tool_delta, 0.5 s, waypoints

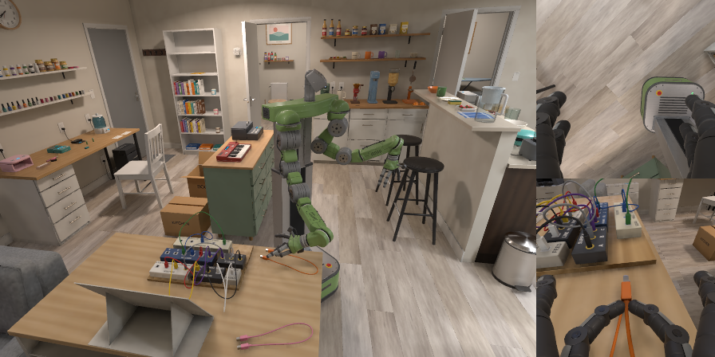R -2 921 1154, -88 42 23, 26 3 97, 126, tips 18 -84 143, 18 82 143, -18 10 146, -18 -8 146. L 730 830 1666, 0 100 0, -81 0 -59, 126, tips 18 74 147, 18 -74 147, -18 -74 147, -18 74 147. Base. Camera 1775, -2 43 90, 100 4 0

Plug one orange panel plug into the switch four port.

R525488458498479567499t500500500i500500500m500484492r500515492 L500500500500500500500 B500500500
